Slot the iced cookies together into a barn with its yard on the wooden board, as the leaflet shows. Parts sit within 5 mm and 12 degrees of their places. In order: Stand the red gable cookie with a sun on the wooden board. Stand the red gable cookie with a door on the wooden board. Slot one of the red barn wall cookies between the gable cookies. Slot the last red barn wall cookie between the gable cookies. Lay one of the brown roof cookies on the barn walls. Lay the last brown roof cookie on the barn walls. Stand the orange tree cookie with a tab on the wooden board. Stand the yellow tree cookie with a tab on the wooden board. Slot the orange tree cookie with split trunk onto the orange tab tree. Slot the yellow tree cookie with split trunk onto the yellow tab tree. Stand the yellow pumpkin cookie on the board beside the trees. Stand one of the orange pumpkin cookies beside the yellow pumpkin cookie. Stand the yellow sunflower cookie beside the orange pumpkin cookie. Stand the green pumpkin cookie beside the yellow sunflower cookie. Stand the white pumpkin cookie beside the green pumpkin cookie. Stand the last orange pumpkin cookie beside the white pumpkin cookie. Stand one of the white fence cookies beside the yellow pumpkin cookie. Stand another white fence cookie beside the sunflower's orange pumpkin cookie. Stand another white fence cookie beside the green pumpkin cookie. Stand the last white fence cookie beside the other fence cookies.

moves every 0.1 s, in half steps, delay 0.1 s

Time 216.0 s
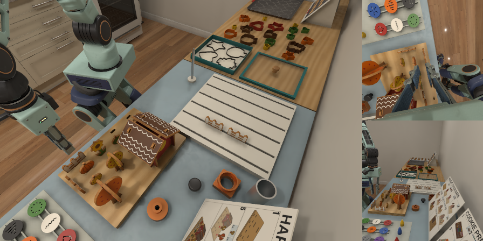C553 R417615318500600499414501552021e409504395

R602464518503468501500e517494513
R605482518502466499500e519498505
R609492518500466500500e521500496
R610498520500466500500
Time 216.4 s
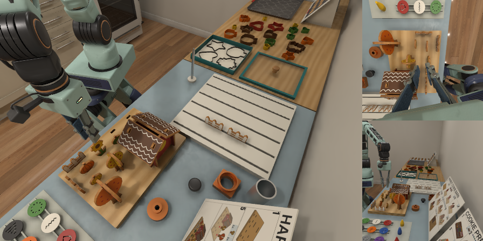C553 R438608322500600500404500529021e414502399

R608500521502466499500
R608502521502464499500
R610502520499464498500
R610502520499464498500
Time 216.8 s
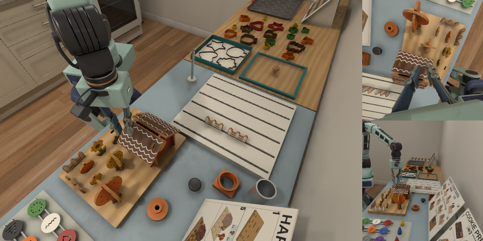C553 R462608327499600500400499503021e419503396

R607500519501466497500
R610502520502466499500e531522462
R609502518500466500500e534524460
R607502519499464498500e541526463
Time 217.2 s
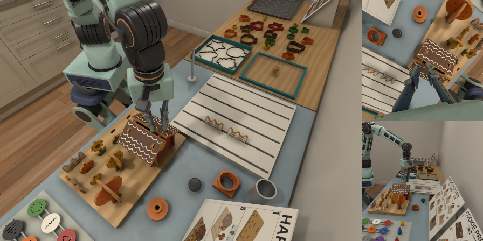C553 R483608330500600501402500481021e426507390

R610500520499464498500e547530466
R608502521499466498500
R610502520501466497500
R607502519500466500500
